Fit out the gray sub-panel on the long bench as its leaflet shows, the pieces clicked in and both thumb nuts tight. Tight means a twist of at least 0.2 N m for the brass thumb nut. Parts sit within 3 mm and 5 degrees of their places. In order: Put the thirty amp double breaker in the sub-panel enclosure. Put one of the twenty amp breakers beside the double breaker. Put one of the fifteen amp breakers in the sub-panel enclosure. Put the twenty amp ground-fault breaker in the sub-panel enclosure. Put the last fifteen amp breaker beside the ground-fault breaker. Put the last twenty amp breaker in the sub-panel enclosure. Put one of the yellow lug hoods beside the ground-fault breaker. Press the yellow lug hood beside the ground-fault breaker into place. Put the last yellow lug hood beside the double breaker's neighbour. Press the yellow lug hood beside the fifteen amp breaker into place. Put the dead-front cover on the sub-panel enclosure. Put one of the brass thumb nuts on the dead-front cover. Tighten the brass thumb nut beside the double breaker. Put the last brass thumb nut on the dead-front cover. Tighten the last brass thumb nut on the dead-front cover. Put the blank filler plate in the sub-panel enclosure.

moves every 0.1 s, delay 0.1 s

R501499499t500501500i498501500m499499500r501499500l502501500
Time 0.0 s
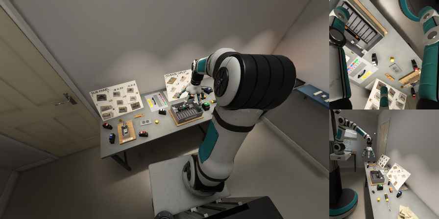C551 R543639386500600500403500475158t500410647i585472647m553573647r447573647l415472647e538533293

Rt500507501i492503502m495493502r505493502l508503502
Rt500509501i486505503m484478506r516478506l525508506
Rt500509501i486505503m484478505r516478505l525508505
Rt500510501i487504502m484478503r516478503l526508503
Rt500510500i489503500m484478500r516478500l526508500
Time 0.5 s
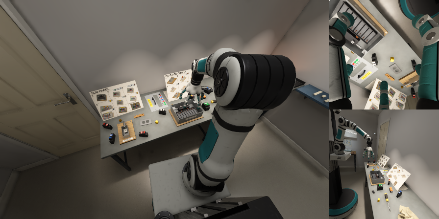C551 R543639386500600500403500475124t500421648i571477650m538553652r462553652l438480652e538533293

Rt500510500i491503499m485479498r515479498l525508498
Rt500511499i492502499m485479496r515479496l525508496
Rt500509498i492502498m485480493r512483495l520507495
Ri493502497m486480491
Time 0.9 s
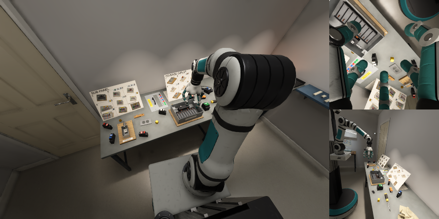C551 R543639386500600500403500475073t500434648i560481649m520527650r480528650l468489650e538533293

Ri494502498m486481489
Rt500501500m487482487
Rm488484486
Rm489485484
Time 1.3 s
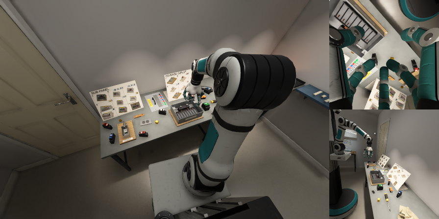C551 R543639386500600500403500475045t500439646i553483647m503504636r485520647l476493647e538533293

Rm490486483
Rm491488482
R501499498m492489481
Rm495493483
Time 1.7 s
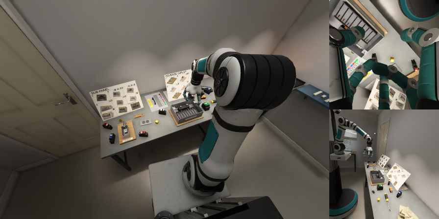C551 R543639386500600500403500475051t500439647i553483647m491488616r485520647l477493647e538533293

Rm497496487
Rm499499490
Rm500500491
Rm501501493
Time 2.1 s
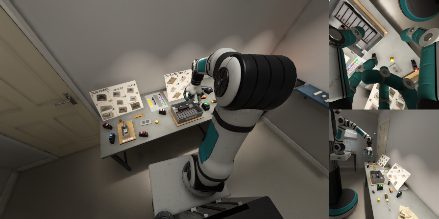C551 R543639385500600500403500475056t500439647i553483647m487483598r485520647l477493647e538533293

B505497496
B512492489
R502500501 B521487482
B528482475
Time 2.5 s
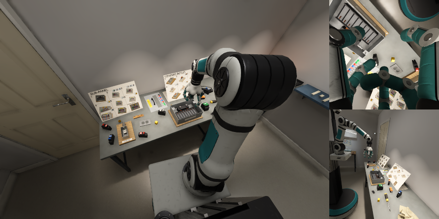C551 R543638386500600500403500475055t500439647i553483647m488483593r485520647l477493647e539533296

B535478469
B540474464
B544470460
B547468457
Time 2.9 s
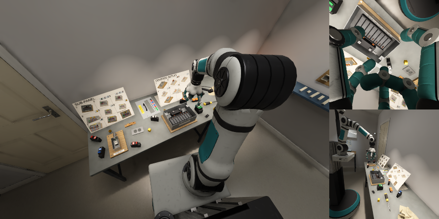C551 R543639386500600500403500475055t500439647i553483647m488483593r485520647l477493647e540533297

B549467455
B550466454
B550466455
B548468457
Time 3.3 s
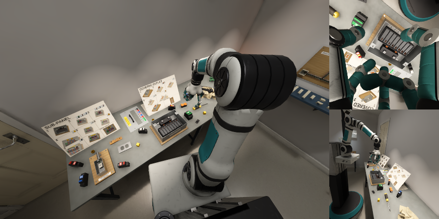C551 R543639385500600500403500475055t500439647i553483647m488483593r485520647l477493647e538533293

B544471460
B540474463
B535477468
B528481474
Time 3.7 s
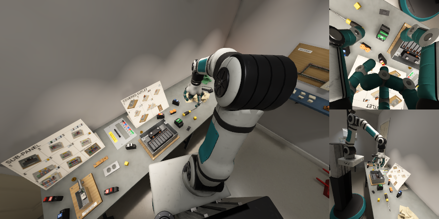C551 R543639385500600500403500475055t500439647i553483647m488483593r485520647l477493647e539533294

B521486481
B513492488
B506497495
hold
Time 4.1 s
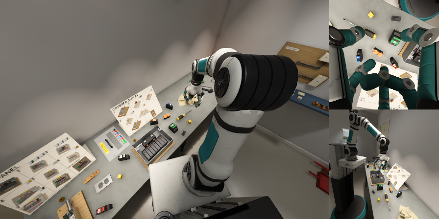C551 R543639385500600500403500475055t500439647i553483647m488483593r485520647l477493647e537533292

hold
hold
hold
hold
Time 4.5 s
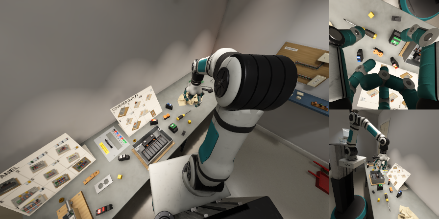C551 R543639386500600500403500475055t500439647i553483647m488483593r485520647l477493647e538533294

hold
hold
R495511496500510500500
R490524494500522500500
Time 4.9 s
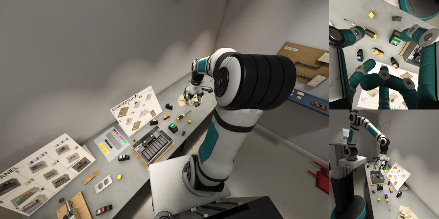C551 R543639385500600500403500477055t500439647i553483647m488483593r485520647l477493647e538533294

R487532493500533500500
R486532493500541500500
R486531493500545500500
R487529493501545500500
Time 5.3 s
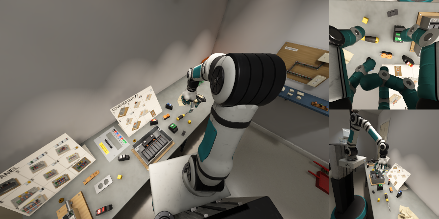C551 R537653383500600499404501528055t500439647i553483647m488483593r485520647l477493647e536535298

R488528493501545500500
R489526494501546500500
R489526494500546501500
R490525494500546501500
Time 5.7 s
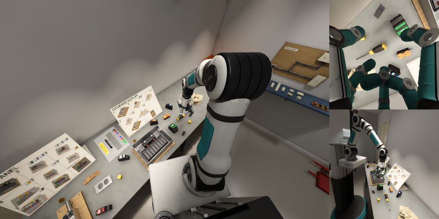C551 R531665380501600500443500582055t500439647i553483647m488483593r485520647l477493647e535537304

R490525494500546500500
R489525494500546500500
R489526494501546500500
R490527494501546500500
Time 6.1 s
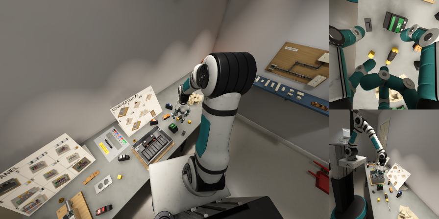C551 R526676378500600499507501600055t500439647i553483647m488483593r485520647l477493647e533540310

R489528494500546500500
R489530494500545501500
R489533494501544501500
R490534494501541500500
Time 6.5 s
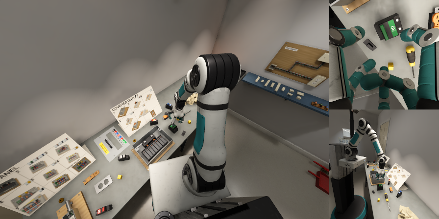C551 R521691376500600500573500568055t500439647i553483647m488483593r485520647l477493647e530545318

R494532495500529500500
R499528498500516501500
R501516499501507501500
hold
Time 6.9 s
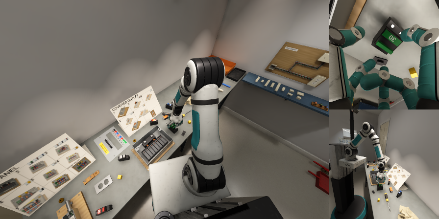C551 R519703375500600500590500544055t500439647i553483647m488483593r485520647l477493647e528551326

R501499499500500500500
hold
hold
R502508498
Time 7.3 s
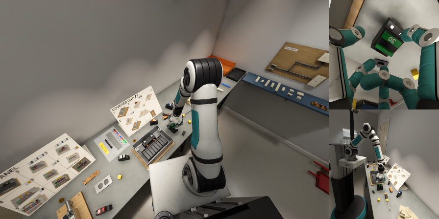C551 R519703375500600500590500543055t500439647i553483647m488483593r485520647l477493647e527551327

R502516497
R502519498
R501517499
R501514499
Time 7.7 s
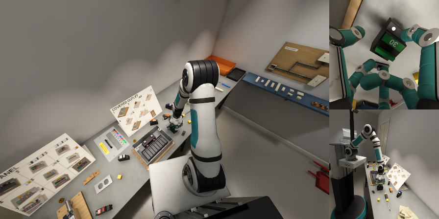C551 R520710374500600500590500543055t500439647i553483647m488483593r485520647l477493647e527556332

R501511499
R501506499
hold
hold
